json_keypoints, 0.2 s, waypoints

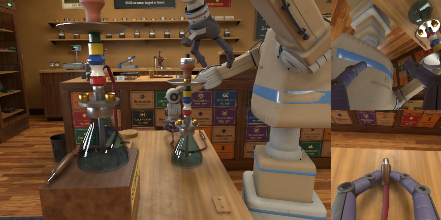R 514 -410 21, 18 -68 -71, -97 -25 0, 11, tips 0 -14 144, 0 13 146. L 253 182 432, -29 -49 -82, 86 -51 0, 68, tips 0 42 146, 0 -42 146. Base. Camera 221 937 462, 24 -95 -22, -97 -24 -1
{"right": {"points": [492.5, -328.2, 105.6, 528.7, -406.4, 20.8, 499.1, -414.2, 20.8], "thumb": [0.0, -13.7, 144.1], "index": [0.0, 13.4, 145.5]}, "left": {"points": [288.6, 241.0, 530.6, 291.0, 159.6, 432.1, 215.4, 204.3, 432.4], "thumb": [0.0, 42.4, 145.8], "index": [0.0, -42.0, 146.3]}, "base": [0.0, 0.0, 0.000]}

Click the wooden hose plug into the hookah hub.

{"right": {"points": [492.1, -329.3, 134.9, 523.3, -409.1, 50.3, 504.0, -414.2, 50.3], "thumb": [0.0, 18.4, 123.7], "index": [0.0, -32.2, 110.6]}, "left": {"points": [287.0, 241.7, 530.7, 290.7, 159.7, 432.8, 215.1, 203.9, 432.2], "thumb": [0.0, 43.1, 146.1], "index": [0.0, -41.7, 146.3]}, "base": [-0.3, 0.6, -0.001]}
